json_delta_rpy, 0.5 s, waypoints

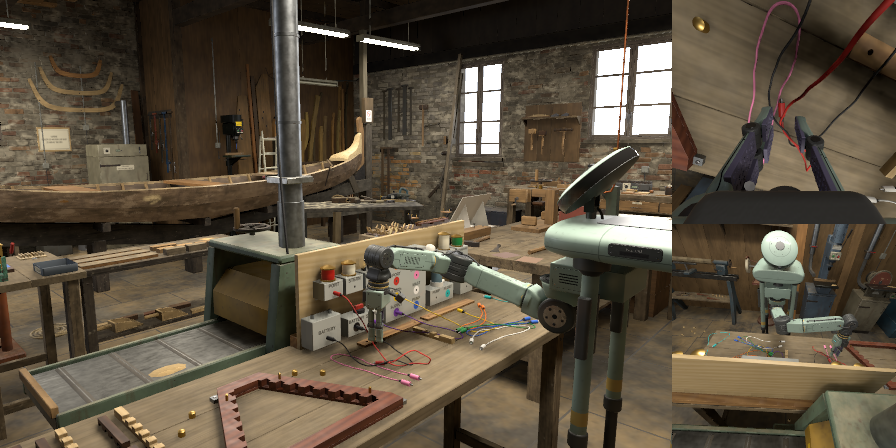R 622 404 103, 2 0 -100, 36 -93 0, 28. Base. Camera -392 1554 698, 71 -68 -16, -70 -72 -2

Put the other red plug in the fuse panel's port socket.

{"arm": {"position": {"x": -0.2, "y": 3.9, "z": -80.5}, "rotation": {"roll": -0.5, "pitch": 0.7, "yaw": 0.4}}}
